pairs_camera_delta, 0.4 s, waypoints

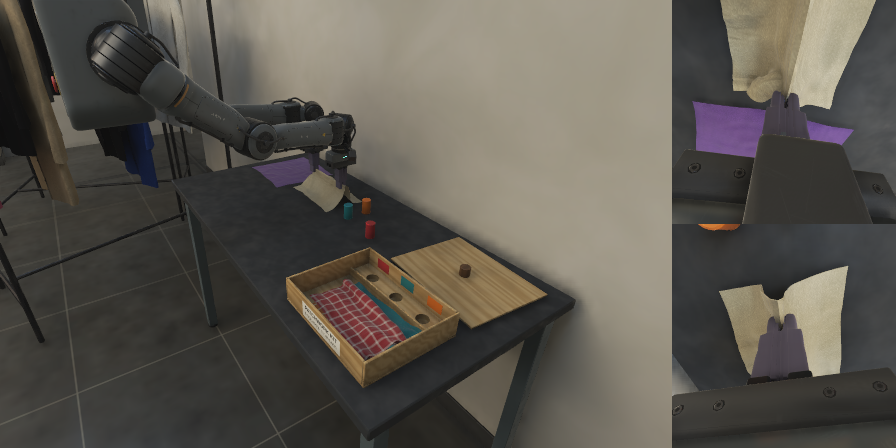R 16 -137 1418, 0 88 48, -84 26 -48, 2. L -82 -213 1551, 0 88 48, -83 26 -49, 2. Base. Camera 1402, 1 -88 -48

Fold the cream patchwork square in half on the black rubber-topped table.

R: position x=+1 y=-33 z=-19 rotation rx=-0.1 ry=+0.1 rz=+0.1 grip=+2 | L: position x=+0 y=-33 z=-19 grip=+1 | base forward=+0 left=+0 turn_left=+0.0
